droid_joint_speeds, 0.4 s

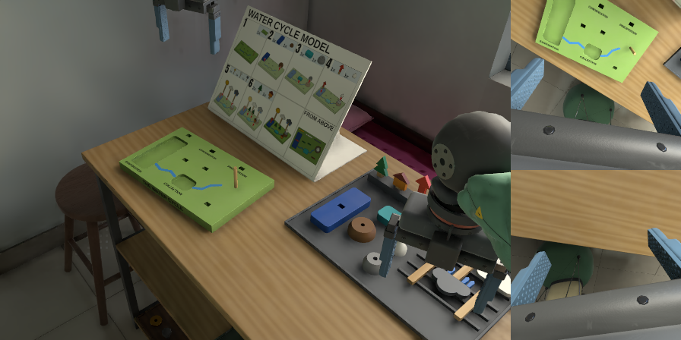R joints 102 78 -90 123 -82 98 -134, 598 -436 252, 0 0 -100, 0 -100 0, 110. L joints 104 31 -91 79 -80 98 -131, 901 133 337, 0 0 -100, 0 -100 0, 110. Torso joints 566. Camera 123 -431 776, 69 36 -63, 47 -88 0

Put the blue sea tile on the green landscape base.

[-0.03, -0.06, -0.01, -0.03, -0.02, -0.03, 0.05, 0.36, 0.00, 0.04, 0.00, 0.02, 0.00, 0.01, -0.02, 0.00, 0.000]
